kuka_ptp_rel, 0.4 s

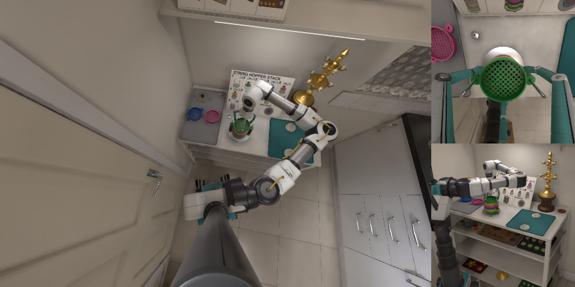R joints 91 64 -85 109 -89 94 7, 456 -264 136, -1 0 -100, -78 -62 0, 104, tips 0 -58 199, 50 30 200, -52 31 200. Torso joints 377. Base. Camera 50 -19 1014, 33 -5 -94, -17 -99 0

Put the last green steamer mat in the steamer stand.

PTP_REL {A1 -0.08, A2 -0.01, A3 -0.01, A4 -0.05, A5 -0.06, A6 -0.07, A7 -0.04}
GRIP(113.9)
SET_thumb({thumb_x 0.0, thumb_y -31.0, thumb_z 1.6})
SET_index({index_x 36.7, index_y 20.8, index_z 4.0})
SET_middle({middle_x -38.3, middle_y 23.2, middle_z 3.9})
